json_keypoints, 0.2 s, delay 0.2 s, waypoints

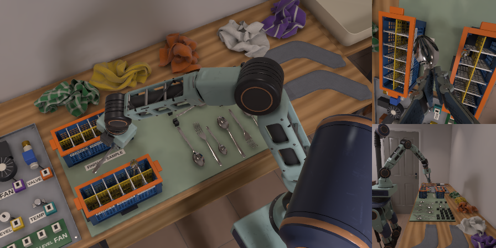R 483 351 1063, 25 6 -97, -87 -42 -25, 5. Base. Camera -107 456 2134, 44 -27 -86, -49 -87 2
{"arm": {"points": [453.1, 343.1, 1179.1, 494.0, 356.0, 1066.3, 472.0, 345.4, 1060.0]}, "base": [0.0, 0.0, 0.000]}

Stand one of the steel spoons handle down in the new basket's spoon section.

{"arm": {"points": [368.5, 387.1, 1221.4, 443.5, 383.9, 1127.2, 433.3, 367.5, 1121.7]}, "base": [0.1, 0.4, 0.000]}
